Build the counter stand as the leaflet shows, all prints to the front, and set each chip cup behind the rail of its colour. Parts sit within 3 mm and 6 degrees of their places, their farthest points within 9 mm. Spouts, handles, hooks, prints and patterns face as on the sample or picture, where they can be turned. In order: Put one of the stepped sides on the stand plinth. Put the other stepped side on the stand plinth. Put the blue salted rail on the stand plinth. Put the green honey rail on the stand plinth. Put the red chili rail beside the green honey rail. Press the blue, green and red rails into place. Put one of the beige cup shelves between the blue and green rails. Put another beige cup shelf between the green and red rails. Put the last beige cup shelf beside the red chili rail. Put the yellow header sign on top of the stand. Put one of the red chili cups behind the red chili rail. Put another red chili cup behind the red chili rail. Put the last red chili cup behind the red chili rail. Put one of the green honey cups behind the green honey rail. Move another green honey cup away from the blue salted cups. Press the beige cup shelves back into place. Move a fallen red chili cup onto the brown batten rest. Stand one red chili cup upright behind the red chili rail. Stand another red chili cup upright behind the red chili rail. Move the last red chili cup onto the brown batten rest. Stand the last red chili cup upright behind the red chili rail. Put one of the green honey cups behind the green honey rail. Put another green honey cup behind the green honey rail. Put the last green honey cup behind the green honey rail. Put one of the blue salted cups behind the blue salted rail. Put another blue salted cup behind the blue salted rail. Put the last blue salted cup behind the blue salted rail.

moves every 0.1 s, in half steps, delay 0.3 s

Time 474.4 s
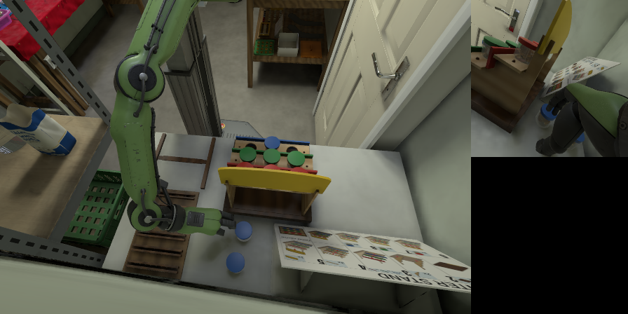C558 R483660296520598505598480492056t515511625i523582625m506582625r490540566e447574348

R544508498483492514500
R533508499485494514500
R518508500489496509500
R511504502492496506500
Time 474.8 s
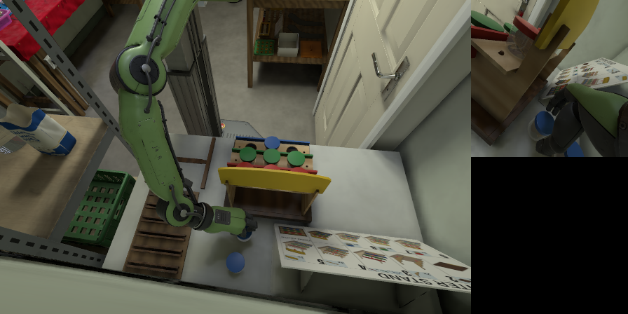C558 R495662294509599492600491500056t515511625i523582625m506582625r490540566e451567344

R503502503496498505500
R502500501
hold
hold
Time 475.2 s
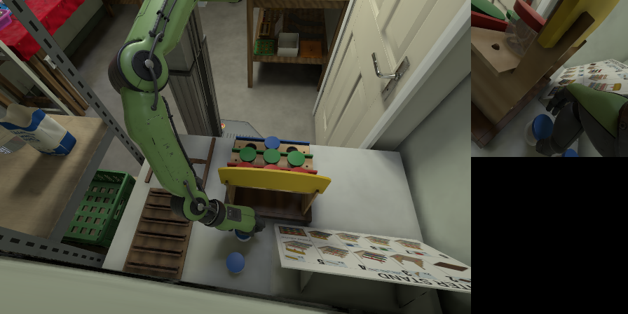C558 R497663294504599487600497503056t515511625i523582625m506582625r490540566e452565343

R500504500497500497500
R501508498494500498500
R500516500490500499500
R500520503489502498500
R500520503490502496500
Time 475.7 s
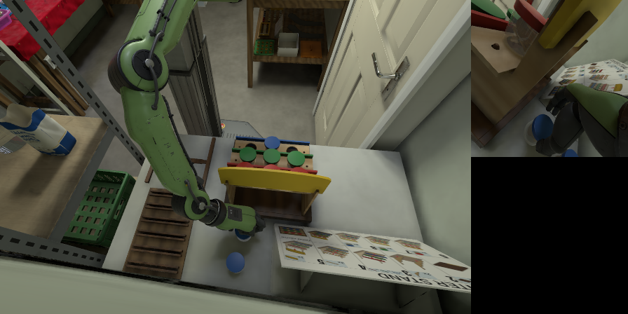C558 R497664294504599485600496503056t515511625i523582625m506582625r490540566e451566344

R500516500491502498500
hold
hold
hold
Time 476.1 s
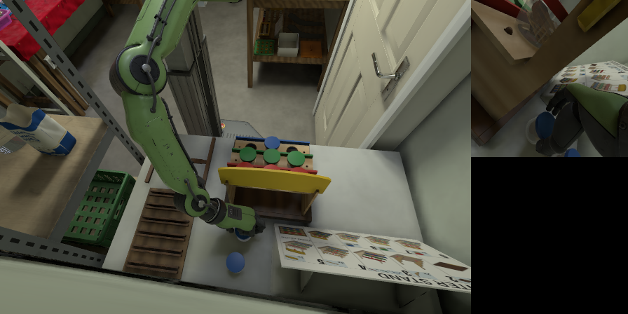C558 R498668294506597478600495502056t515511625i523582625m506582625r490540566e449570346

Rt500505500i500495500m500495500
hold
Rt500505500i500495500m500495500
Rt500504500i500495500m500495500
Rt500499500i500495500m500495500
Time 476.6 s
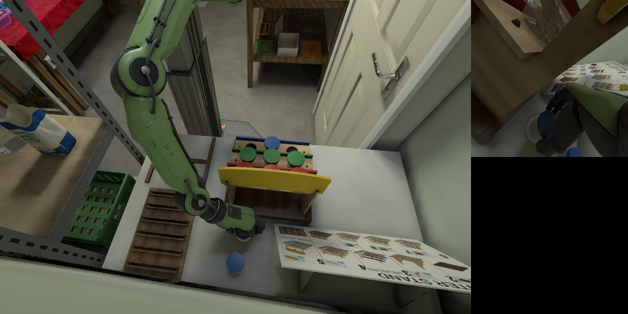C558 R497668294506597477600495502051t515513625i523579625m506580625r490540566e449570346

Rt500503500i500499500m500499500
Rt500509499i500499500m500499500r500500499
Rt501514498i500498499m500498499r500500497
R500494500503500500500i500496499m500496498
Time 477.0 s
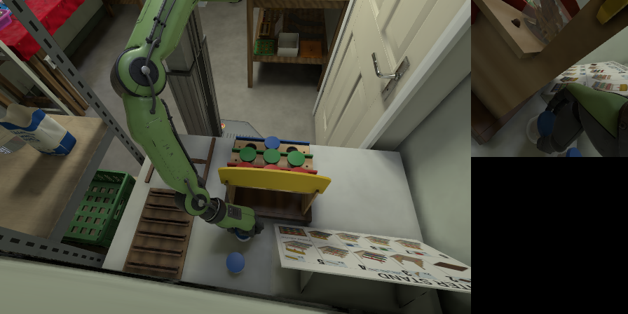C558 R497668294506597477600495502047t515514625i523575626m506575625r490540566e449570346

R501484498507498501500t501512498i499493499m500492498r500500497
R503470497510492504500i499492499r500500497
R505458497510482504500
R507446498510474504500r500500497
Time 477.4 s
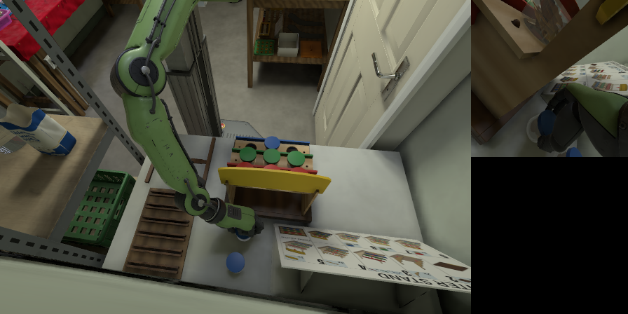C558 R497668294506597478600495502045t516517624i524577625m506577625r490540563e450569345

R508434497513468503500
R511426496513464503500m500494498r500501497
R514420496512464505500
R517416496510464504500
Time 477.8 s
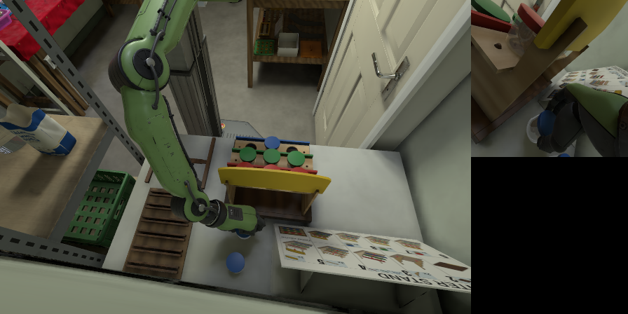C558 R499658293506599486599496516044t516516624i524575625m506575625r490540559e456561341

R521410497510464504500m500494499r500501499
R523406498510466504500
R527400500510466504500
R527398502510466504500t500513498r499501499
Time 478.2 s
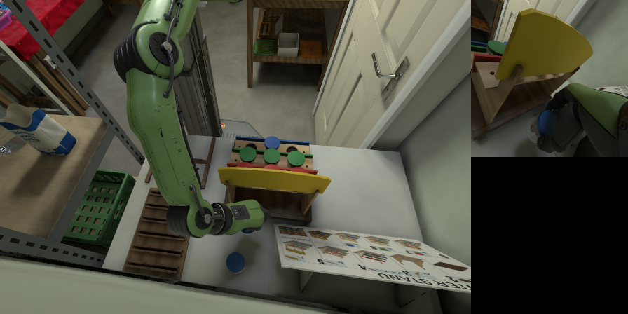C558 R502642292506600496591497541044t516516624i524575625m506575625r490541557e465553338

R530396505509466502500
R532398509510470501500
R534398513508472499500
R537400519508474499500
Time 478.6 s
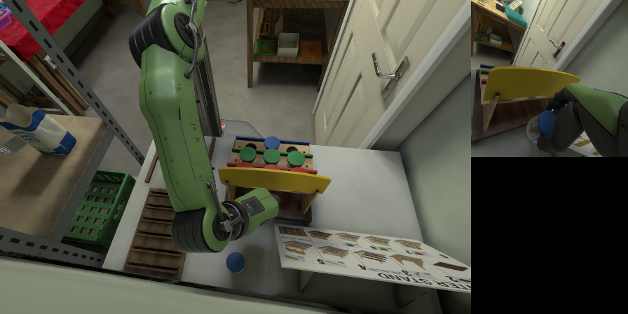C558 R507621292503600504579495562044t515516624i524575625m506576625r490543556e477546336

R541404525510474498500
R546410535513476498500
R553418543514478496500
R559434551517482493500
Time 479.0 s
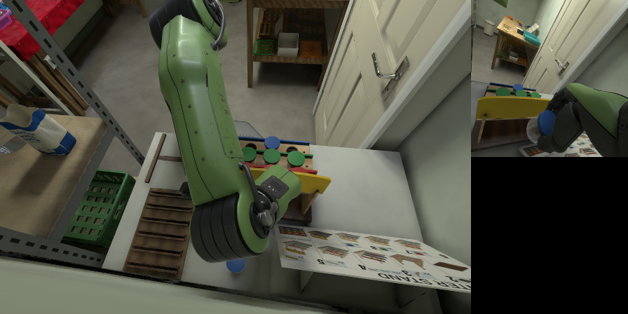C558 R514600295502599510565491576044t515516624i524575625m506576625r489543556e486540336

R567454561518484492500
R573480566515488492500
R576506568512492492500
R573528569508500491500
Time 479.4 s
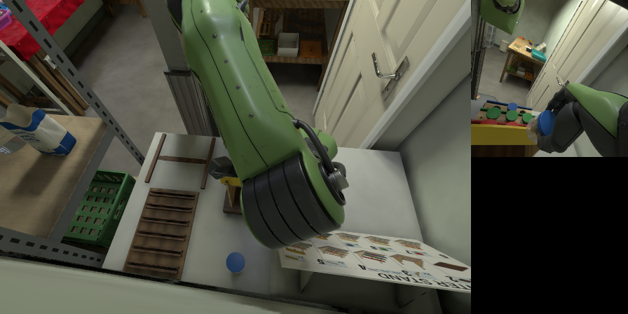C558 R526584304503598521552480583044t515516624i524575625m506576625r489543556e491532338

R570546566504506493500
R561556561501510493500
R555562556498514493500
R549564550498518493500
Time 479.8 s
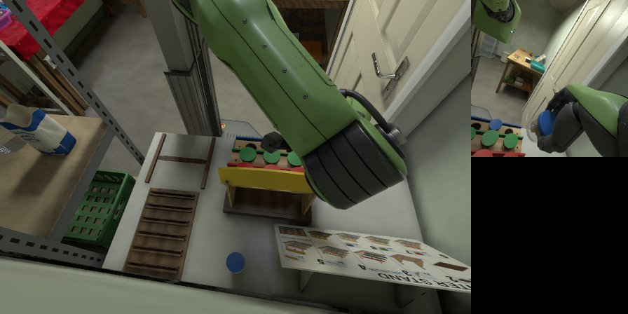C558 R541586319507596528547472583044t515516624i524575625m506576625r489543556e490528338

R545566549497520495500
R537564546495520496500
R534562543495522496500
R528560541494524495500
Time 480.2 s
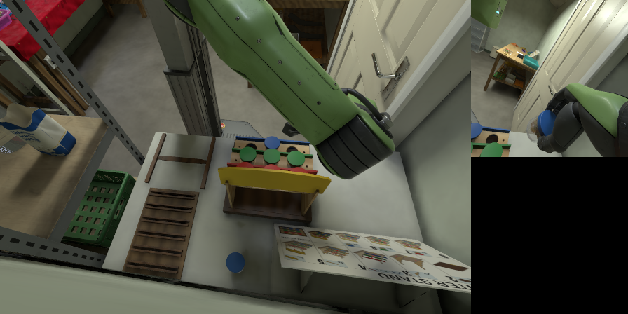C558 R553599330513596526554471579044t515516624i524575625m506576625r489543556e487529338

R524558539494524495500
R520556538495524496500
R517552536494526498500
R514548533494526498500
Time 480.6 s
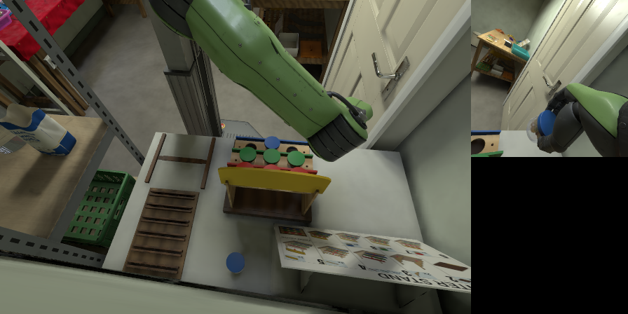C558 R560611339519596520565472571044t515516624i524575625m506576625r489543556e484533337

R509546532495526496500
R504544532495528496500
R499540528495530496500
R496538529495530496500
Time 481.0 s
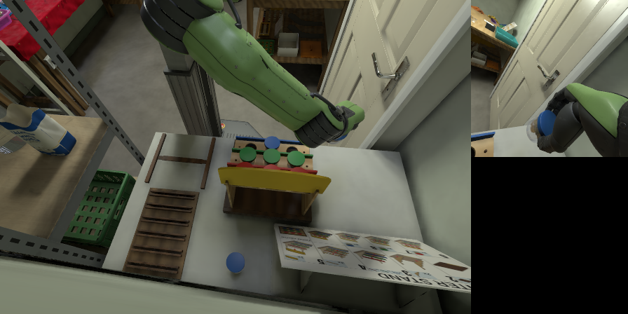C558 R563622346524596513576473559044t515516624i524575625m506576625r489543556e479538336

R493536526494530498500
R490532523496530499500
R486530522496532499500
R483528522497532497500t502512498
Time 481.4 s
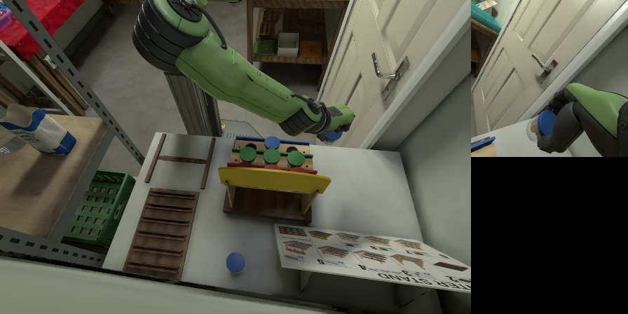C558 R563630352529596504586472542044t515516624i524575625m506576625r489543556e472546336

R480524520496534499500
R477522517496534499500
R476522516497536500500
R474520515496536502500
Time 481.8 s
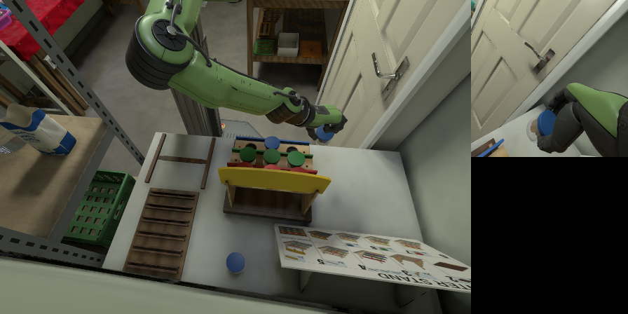C558 R560636356529595495593472523044t516516624i524575625m506576625r489543556e464557338

R471518512497536503500
R471518509498536506500t500513498
R471518506498536506500
R475516505498536509500
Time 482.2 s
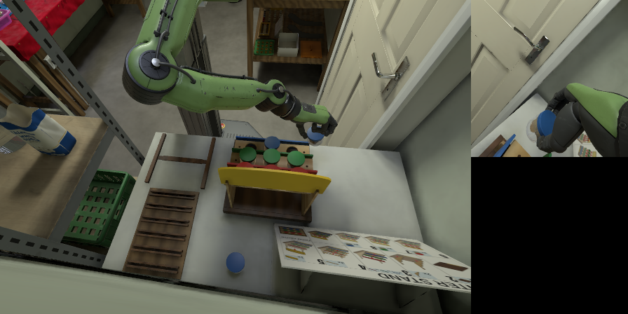C558 R554641359526595485596473498044t516516624i524575625m506575625r489543556e454572345

R475516502498534511500
R477516499497532513500
R480516499498530514500
R483516496500528516500
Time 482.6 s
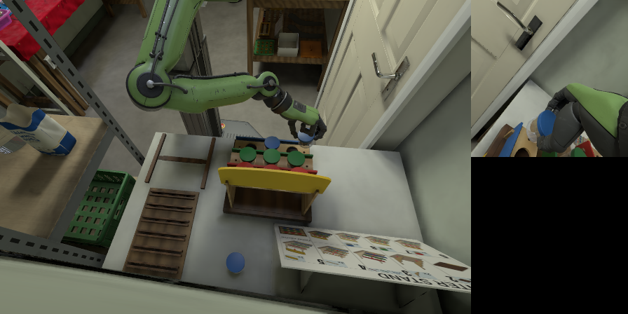C558 R548645360517596478594478474044t516516624i524575625m506575625r489543556e448588355

R485514495500524516500
R488512495501520514500
R493508496501516511500t499512498
R497504497499510507500
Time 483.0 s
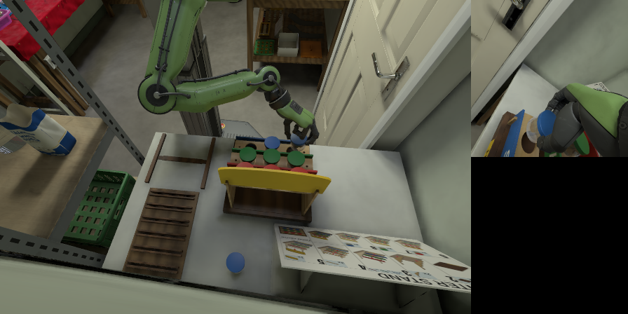C558 R543648359502597476588487455044t516516624i524575625m506575625r489543556e449601365

hold
hold
R500500500500500500500
hold
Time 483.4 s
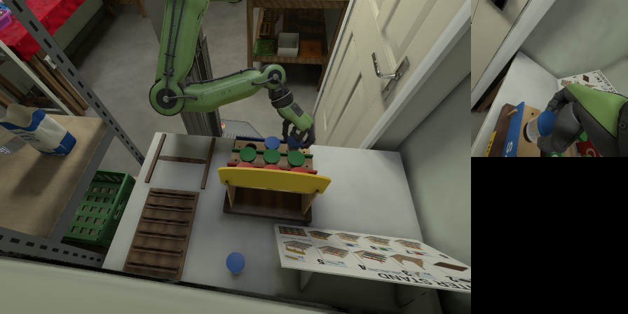C558 R542650358492597476584493446044t515516624i524575625m506575625r489543556e451605368

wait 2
R500506500
R500512500
R501516498502500501500t501513498i499494499
R501516498
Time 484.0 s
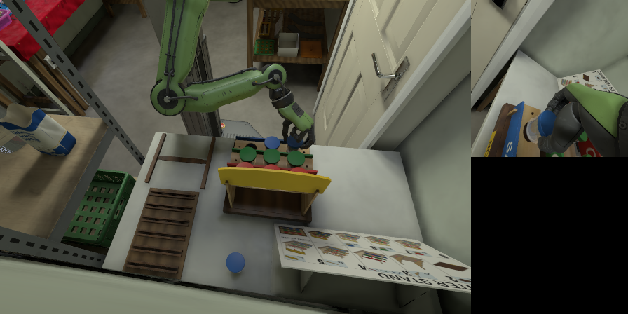C558 R542650358492597476584493446044t515516624i524575625m506575625r489543556e452606369

R500516500503500500500
R500514500
R500508500
hold
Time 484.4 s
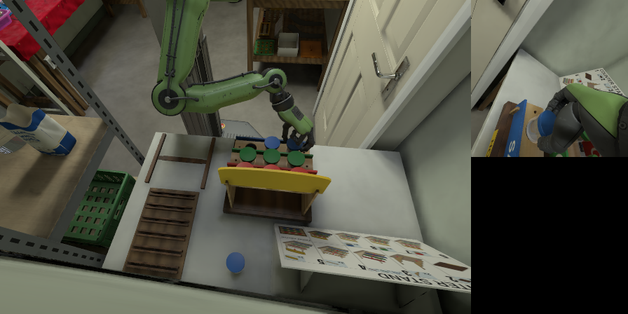C558 R542653358492597478584495446044t515516624i523575625m506575625r489543556e451607370

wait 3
Rt501506500i500497500m500497500
Rt500499500i500499500m500499500
Rt500499500i500501500m500501500
Rt500498500i500503500m500503500
Rt500497500i500504500m500504500
Rt500496500i500505500m500505500r500499502
Rt500498500r501498506
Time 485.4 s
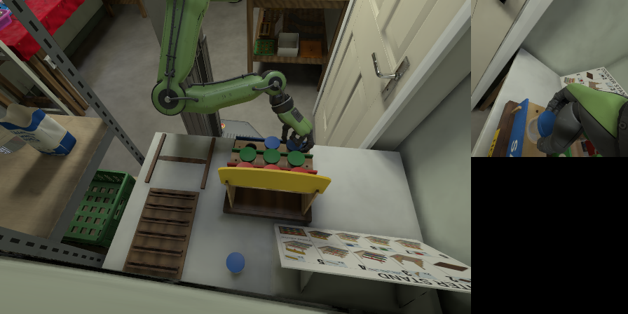C558 R542654358492597478584495446048t515514624i523576625m506576625r489543556e451607371

Rr501497507
R500492500i500501500r500498506
R502480501497500500500r500500504
R500472503497498497500r500500503
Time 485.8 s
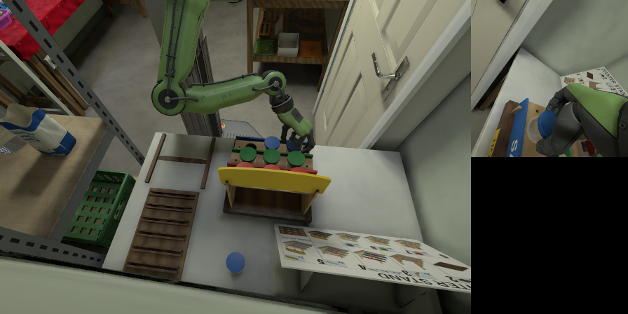C558 R542654358492597478584495446056t515511624i523581625m506582625r490541560e451607371

R500468506497494495500
R499476510498488493500r500500501
R502488515499482492500
R501496520501478490500
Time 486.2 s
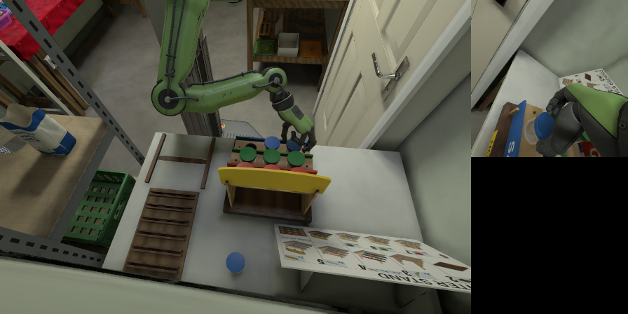C558 R542650358493597476584493447056t515511624i523582625m506582625r490540565e451604368

R502500523504474490500
R500502527505472488500
R499504528506470490500
R497506531509468489500
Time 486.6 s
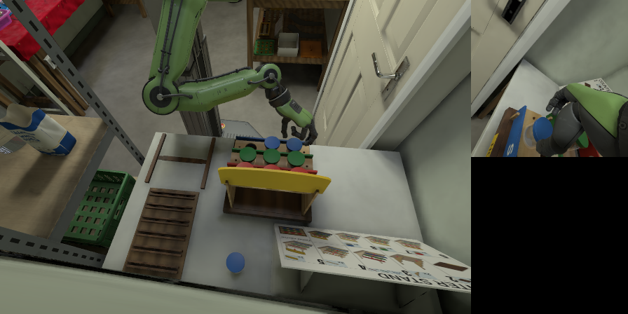C558 R543648361503597476590487459056t515511624i523582625m506582625r490540566e447597363

R494510534511466491500
R491512537512464492500
R487512539512464492500
R483514538515464492500
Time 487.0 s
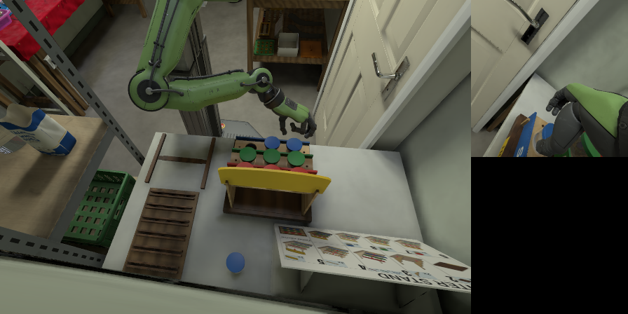C558 R543649368515597483596482479056t515511624i523582625m506582625r490540566e443588357

R481514537515464492500
R478514534516466490500
R474510533518468492500
R469508529518468492500
